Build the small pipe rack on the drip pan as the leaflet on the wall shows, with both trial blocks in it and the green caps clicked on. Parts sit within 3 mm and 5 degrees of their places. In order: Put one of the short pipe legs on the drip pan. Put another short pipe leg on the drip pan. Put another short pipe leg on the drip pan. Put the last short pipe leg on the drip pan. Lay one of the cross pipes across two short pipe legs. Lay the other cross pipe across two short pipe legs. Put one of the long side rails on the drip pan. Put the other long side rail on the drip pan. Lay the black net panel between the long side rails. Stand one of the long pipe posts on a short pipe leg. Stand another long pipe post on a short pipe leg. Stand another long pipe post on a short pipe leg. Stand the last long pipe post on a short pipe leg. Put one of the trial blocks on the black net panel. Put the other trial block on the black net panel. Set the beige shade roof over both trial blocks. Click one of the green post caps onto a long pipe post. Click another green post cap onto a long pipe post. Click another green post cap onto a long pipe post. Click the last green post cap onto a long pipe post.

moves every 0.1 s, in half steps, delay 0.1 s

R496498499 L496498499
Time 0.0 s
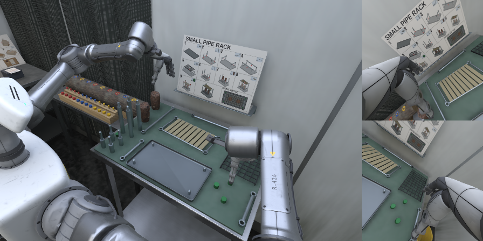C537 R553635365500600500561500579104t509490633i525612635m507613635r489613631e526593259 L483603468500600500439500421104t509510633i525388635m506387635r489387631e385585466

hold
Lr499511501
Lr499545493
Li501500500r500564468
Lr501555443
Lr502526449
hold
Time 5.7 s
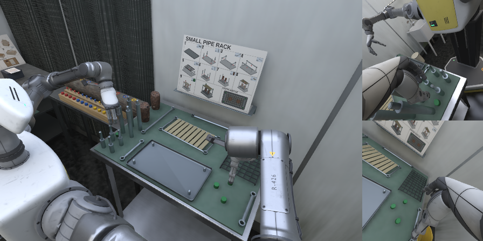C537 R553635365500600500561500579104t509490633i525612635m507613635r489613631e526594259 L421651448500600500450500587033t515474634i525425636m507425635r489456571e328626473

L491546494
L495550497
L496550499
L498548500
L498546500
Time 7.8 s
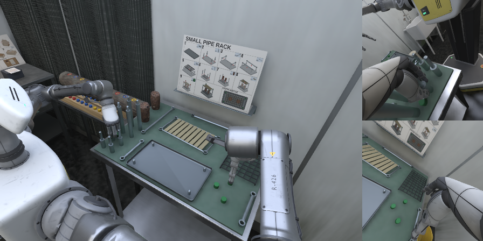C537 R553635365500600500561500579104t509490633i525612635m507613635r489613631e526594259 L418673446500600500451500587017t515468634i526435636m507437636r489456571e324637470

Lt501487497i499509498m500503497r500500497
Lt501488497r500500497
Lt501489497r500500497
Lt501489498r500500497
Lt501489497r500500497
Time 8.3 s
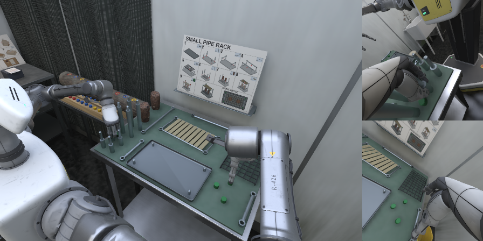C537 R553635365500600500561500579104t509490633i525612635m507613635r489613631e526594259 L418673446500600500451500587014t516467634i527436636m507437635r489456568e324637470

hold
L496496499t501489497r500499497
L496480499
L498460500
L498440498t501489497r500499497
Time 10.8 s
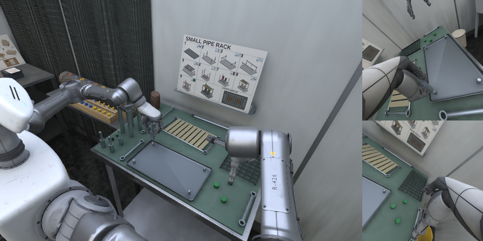C537 R553635365500600500561500579104t509490633i525612635m507613635r489613631e526593259 L471660437500600500404500527013t516466634i527436636m506438635r489454560e368631476

Lt501485496
L498500502t501485496m501504499
L500512502496500501500t500485496
L499526504494500501500t500485496
L498530502t500485495
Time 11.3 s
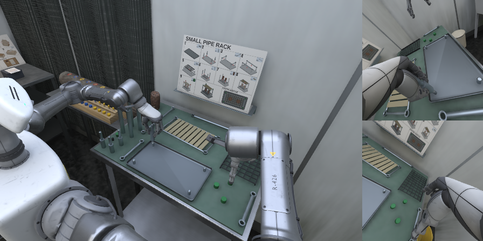C537 R553635365500600500561500579104t509490633i525612635m507613635r489613631e526593259 L472662437499600498404500527013t516466634i527436636m507437635r489454560e368632476

L498528502t500487496m500503498
L496530499t500489497i498509497m500502499
L496532499t500489497
L498526500t500489497
L498518500t500489497
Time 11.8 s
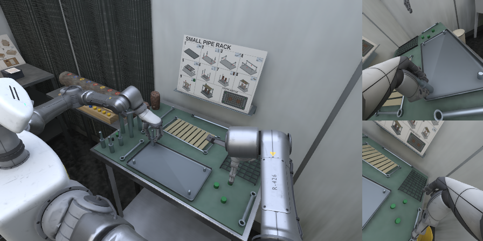C537 R553635365500600500561500579104t509490633i525612635m507613635r489613631e526593259 L472671437499600498404500527014t516467634i527436636m507437635r489454560e366638475

L496510499t500489497
L496504499t500489497
Lt500487497i497509497
Lt501486496i497510497m499503499
Lt501484495i497511496m499504498
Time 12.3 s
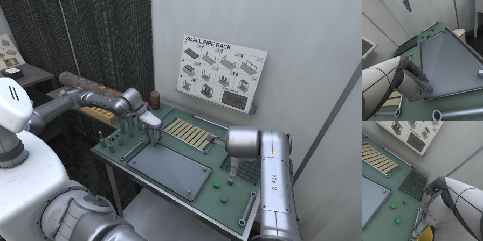C537 R553635365500600500561500579104t509490633i525612635m507613635r489613631e526593259 L472672437500600498404500527014t516467634i526437636m507437635r489454560e366640475

Lt501484495
Lt501488497i498508497m500503499
Lt500496499i500503499m500501500
Lt500501500i500499500m500499500
Lm500499500
Lt500501500i499499500m500498500
Li500499500
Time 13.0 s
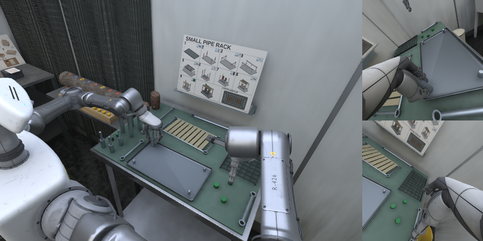C537 R553635365500600500561500579104t509490633i525612635m507613635r489613631e526593259 L472672437500600498404500527016t515468634i526435636m506437635r489454560e366640475

Lt500503500i500497500m500497500
Lt499506499i500492499m500492500r500501503
Li500491499m500491500r500501506
Lt500503500i500494500r500501506
Lt500499500i500498500r500501506
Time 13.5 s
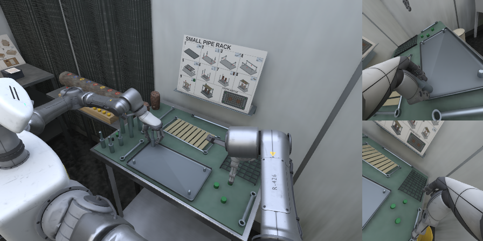C537 R553635365500600500561500579104t509490633i525612635m507613635r489613631e526593259 L472673437499600498404500527026t515472634i526430636m506431635r489454561e366640475

Lr500501505
L498496500r500502504
Lr500501503
L496492499
L496476499
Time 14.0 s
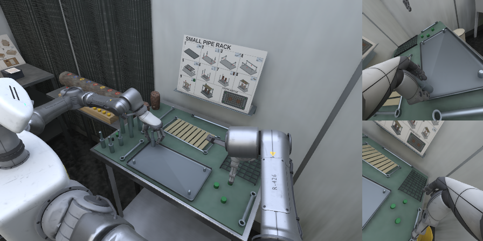C537 R553635365500600500561500579104t509490633i525612635m507613635r489613631e526593259 L472672437499600498404500527030t515473634i526426635m506426635r489457570e366640475

L496456499t500501500i500499500m500498500
L498436500
L496422499
L488422499500504500500
L475430502500510500500
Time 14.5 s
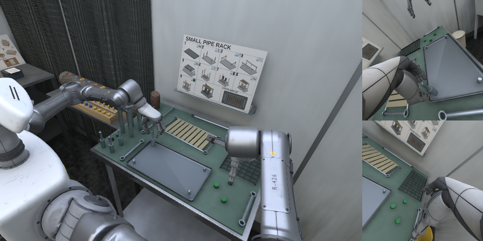C537 R553635365500600500561500579104t509490633i525612635m507613635r489613631e526593259 L472660437500600498404500527032t515473634i526425635m506424635r489457571e368632476

L454446506500518500500
L433458505500526500500
L421466506500532500500
L414472507500534500500
L412478507502536500500
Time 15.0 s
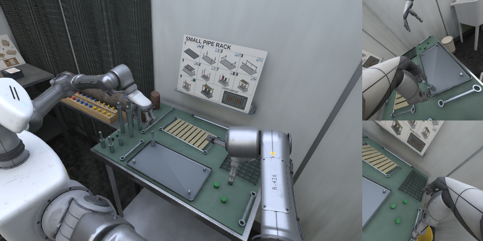C537 R553635365500600500561500579104t509490633i525612635m507613635r489613631e526593259 L458646439500600499411501545033t515474634i526425635m506424635r489457571e357623477

L415486505502536500500
L419500506500532502500
L427512506500526502500e442502493
L450526505500516502500
L471534502
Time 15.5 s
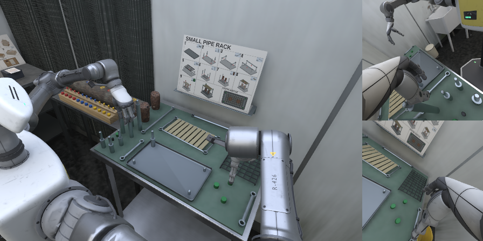C537 R553635365500600500561500579104t509490633i525612635m507613635r489613631e526593259 L437644440501600500428500569033t515474634i526425635m506424635r489457571e340621476

L487532501500502502500
L496524501
hold
L497504497
hold
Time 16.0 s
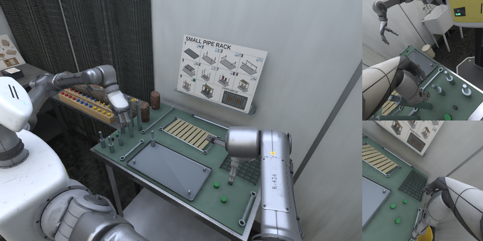C537 R553635365500600500561500579104t509490633i525612635m507613635r489613631e526592259 L434651441500600500430500571033t515474634i526425635m506424635r489457571e336625475

hold
L490512491
L483526484
L485538484
L490546491
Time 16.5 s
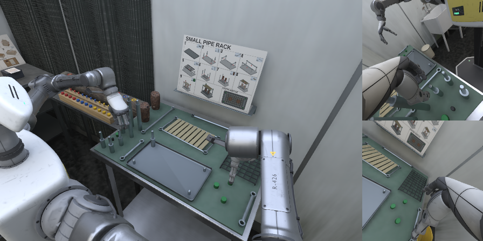C537 R553635365500600500561500579104t509490633i525612635m507613635r489613631e526592259 L433653440500600500430500571033t515474634i526425635m506424635r489457571e334626474

L495550497
L498550500
L498550500
L497546497
L497536497500500498500
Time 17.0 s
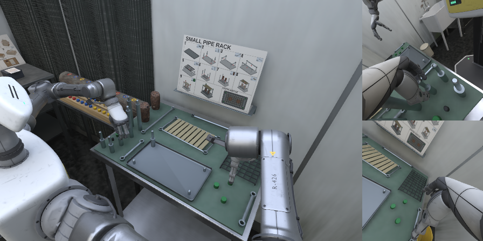C537 R553635365500600500561500579104t509490633i525612635m507613635r489613631e526593259 L431667438499600500430500571033t515474634i526425635m506424635r489457571e332634473

L498526500
L498512500
hold
hold
Li500502500m500501500
Lt501496500i500505500m500504500
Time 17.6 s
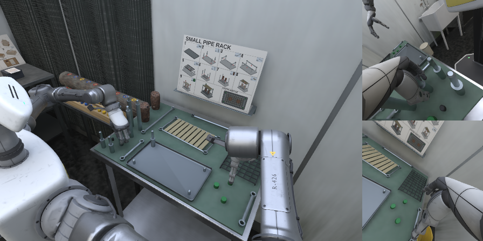C537 R553635365500600500561500579104t509490633i525612635m507613635r489613631e526592259 L431673438500600500430500571033t515474634i526425635m506424635r489457571e331637472

hold
Li500505500m500504500
Lt500497501i500505500m500504501
Li500505500m500504501
Lt500497500i500505500m500505500
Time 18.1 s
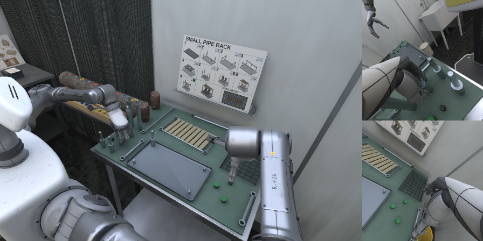C537 R553635365500600500561500579104t509490633i525612635m507613635r489613631e526592259 L431673438500600500430500571022t515469634i526433635m506430636r489457571e331637472

Lt501495500i500505500m500506500
Lt500499500i500501500m500506500
Lm500505500
Lt501497499i499503499m500501499
Lt501490497i499506498m500502498r500500499
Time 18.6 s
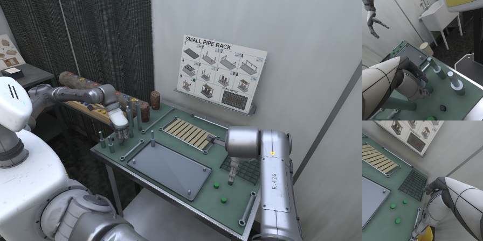C537 R553635365500600500561500579104t509490633i525612635m507613635r489613631e526592259 L431673438500600500430500571017t515469635i526435636m506437636r489457571e331637472

Lt502486496i499508498m500504497r500500497
Lt501487497
Lt501489497i498507498r500500497
Lt501489498r500500497
Lt501489497i498508498r500500497
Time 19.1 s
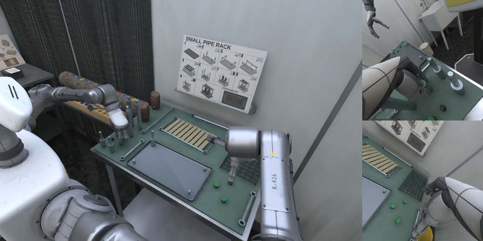C537 R553635365500600500561500579104t509490633i525612635m507613635r489613631e526592259 L431673438500600500430500571014t516466634i526436636m507437635r489456568e331637472

Lt501488497r500500497
Lt501488497r500499497
L498496500t501487497i498508497r500499497
L498482500t501487497r500499497
L498464500t501487497i498509497
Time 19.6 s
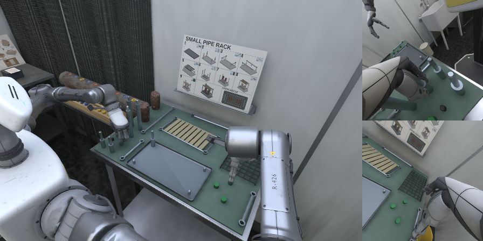C537 R553635365500600500561500579104t509490633i525612635m507613635r489613631e526593259 L431672438500600500430500571014t516466635i526436636m507437635r489455563e331637472

L498454498t501487496m500505498r500499498
L503454495500502500500t501486496
L519466480500506500500t501485495i498510496r500498499
L539476466500512500500t501485495
L557486449500516500500t501485495
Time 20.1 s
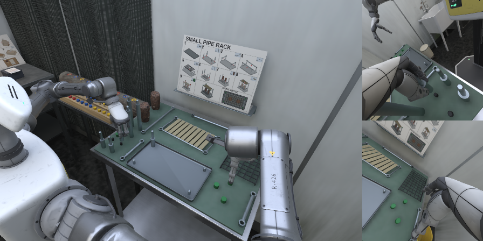C537 R553635365500600500561500579104t509490633i525612635m507613635r489613631e526592259 L434662435500600500432500573013t516466634i527436636m507437635r489454560e335632474

L566490435498518500500t501485496
L562492424500520500500t501485496
L552492417500520498500t501485496
L537494420500518498500t501485495e583500496
L522494431498514498500t501485495
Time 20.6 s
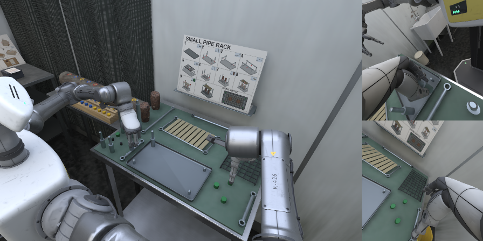C537 R554635365500600500561500579104t509490633i525612635m507613635r489613631e526592259 L451660416500600500446500584013t516466634i527436636m507437635r489453560e362634476

L511496453t501485495
L504496472500502500500t501485496
L499498487t501485496
Lt501485496
L496498499498500498500t501485496
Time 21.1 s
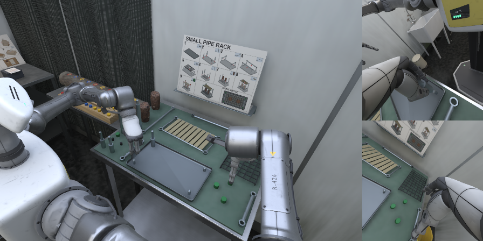C537 R553635365500600500561500579104t509490633i525612635m507613635r489613631e526593259 L453660407500600500450499587013t516466634i527436636m507437635r489453560e373633475

Lt501485495
L498500500t501485495
L498514500500500502500t501485496
L496526499498500502500t501485496
L496530501498500502500t501485496
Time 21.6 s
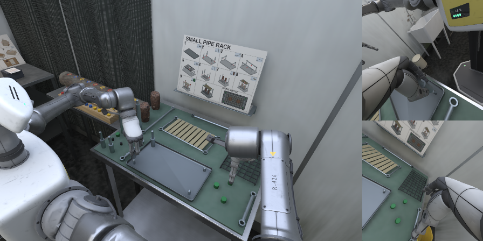C537 R553635365500600500561500579104t509490633i525612635m507613635r489613631e526593259 L454661407500600500450500587013t516466634i527436636m507437635r489453560e372635475

L496528501t501485496
L498528500t501485496
L498532498t501485496
L496526499t501485495m500505499
L496516499t501485495
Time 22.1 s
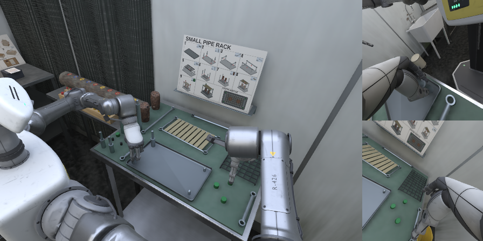C537 R553635365500600500561500579104t509490633i525612635m507613635r489613631e526593259 L453671407499600498450501587013t516466635i527436636m507437635r489453560e371641474

L498510500t501485495
Lt501485495
Lt501485495
Lt501485495
Lt501485496
Lt501485496
Lt501488497i498507498m500503499
Lt500496499i499502499m500501499
L496500499t500500499i500499500m500499500
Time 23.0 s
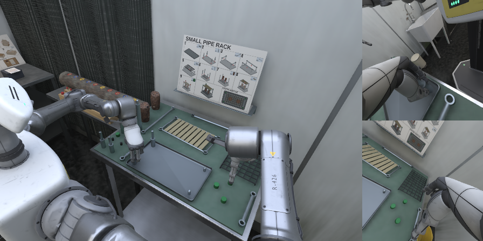C537 R553635365500600500561500579104t509490633i525612635m507613635r489613631e526593259 L453672407499600499450501587013t516466634i527436636m507437635r489453560e371642473

Lt500501500
Li500499500m500499500
Lt500501500i500499500m500499500
Lt500502500i500497500m500497500
Lt499506500i500492500m500490500r500501503
Lt499506500m500490500r500503506
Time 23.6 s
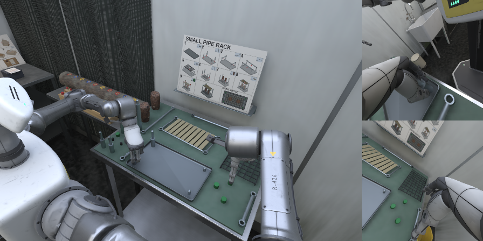C537 R553635365500600500561500579104t509490633i525612635m507613635r489613631e526593259 L453672407499600499450501587020t515470634i527433636m507434635r489453560e370642473

Lt499503500i499495500m500493500r500503507
Lt500499500m500498500r500502507
Lr500501505
hold
L498498500
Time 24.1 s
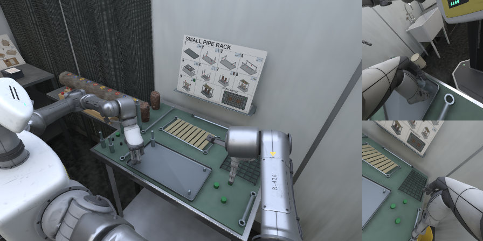C537 R553635365500600500561500579104t509490633i525612635m507613635r489613631e526593259 L453672407499600499450501587030t515473634i526427636m507426635r489457570e370642473

Lr500500501
hold
L496494499
L496476499
L498454500
L498434500
L496422499
